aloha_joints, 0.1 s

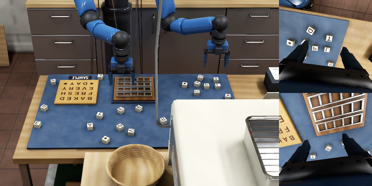R joints -32 30 74 0 -105 32, 529 70 121, 0 0 -100, 0 100 0, 94. L joints 48 11 103 0 -114 -48, 353 524 121, 0 0 -100, 0 100 0, 94. Torso joints 793. Base. Camera 2117 189 1203, -81 -2 -58, -3 100 1
[0.845, 0.194, 1.803, 0.000, -1.996, -0.846, 1.00, -0.566, 0.525, 1.299, 0.000, -1.825, 0.566, 1.00, 0.793, 0.000, 0.000, 0.000]

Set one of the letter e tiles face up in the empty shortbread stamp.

[0.841, 0.186, 1.818, -0.002, -2.001, -0.843, 1.00, -0.561, 0.517, 1.314, 0.002, -1.829, 0.562, 1.00, 0.793, 0.011, 0.037, 0.031]
